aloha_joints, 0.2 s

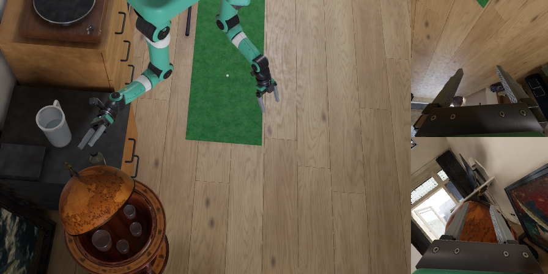R joints 85 -10 111 -75 22 -55, 129 -625 426, 44 -85 28, -53 -50 -68, 50. L joints 0 -8 87 0 -50 0, 330 200 50, 48 0 -88, 0 100 0, 80. Torso joints 152. Base. Camera 919 -827 2093, -29 30 -91, 65 76 4
[0.000, -0.145, 1.515, 0.000, -0.870, -0.001, 1.00, 1.477, -0.168, 1.940, -1.303, 0.386, -0.955, 0.63, 0.152, 0.000, 0.000, 0.000]

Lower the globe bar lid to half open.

done
